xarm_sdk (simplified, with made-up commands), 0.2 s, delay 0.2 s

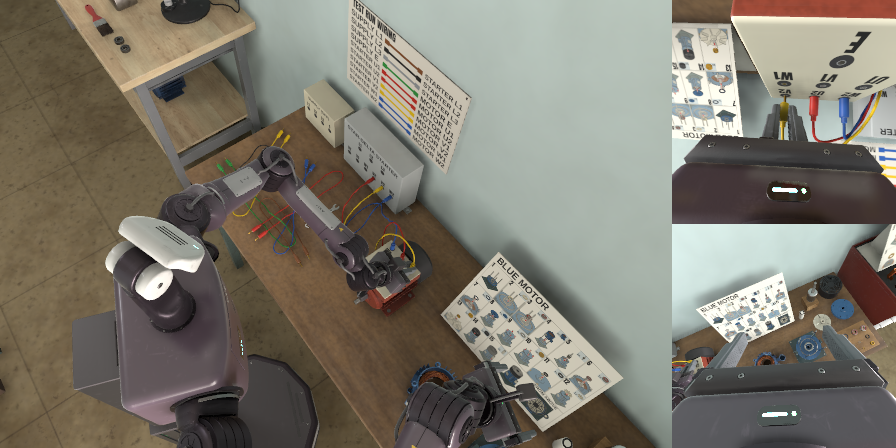R 610 -283 542, 68 0 -73, 0 -100 0, 110. L 607 157 196, 76 22 -61, -27 96 0, 11. Base. Camera 251 -364 1520, 13 47 -87, 96 -26 0
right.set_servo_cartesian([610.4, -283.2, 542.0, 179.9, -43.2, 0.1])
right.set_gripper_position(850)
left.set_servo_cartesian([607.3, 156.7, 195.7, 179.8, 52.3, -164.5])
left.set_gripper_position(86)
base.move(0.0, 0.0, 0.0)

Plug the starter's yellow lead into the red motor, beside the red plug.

right.set_servo_cartesian([611.2, -283.3, 541.5, 179.9, -43.2, 0.1])
left.set_servo_cartesian([606.7, 157.3, 180.9, 179.7, 52.1, -164.6])
left.set_gripper_position(4)
base.move(0.1, 0.0, 0.0)
